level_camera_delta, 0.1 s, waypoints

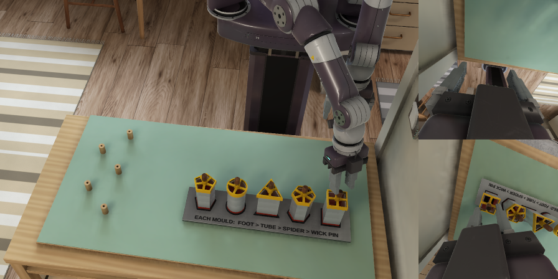R 334 989 694, 8 98 -20, -93 0 -37, 34. L 381 979 927, 0 100 0, -99 0 15, 94. Base. Camera 2018, 0 76 65, 100 0 0

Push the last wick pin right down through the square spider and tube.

R491476525500500500537 L500500500500500500500 B500500500
